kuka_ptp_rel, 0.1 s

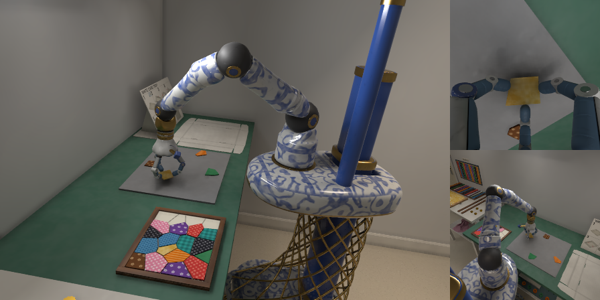R joints -26 53 -47 103 52 49 -48, 524 -61 39, 0 2 -100, 100 1 0, 47, tips 0 -34 136, 26 17 133, -25 15 132. Torso joints 548. Base. Camera 458 964 594, -14 -91 -40, -99 11 9

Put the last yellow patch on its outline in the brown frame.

PTP_REL {A1 -4.47, A2 0.26, A3 -1.32, A4 0.94, A5 1.44, A6 0.25, A7 9.17}
GRIP(32.4)
SET_index({index_x 1.3, index_y -1.1, index_z 0.3})
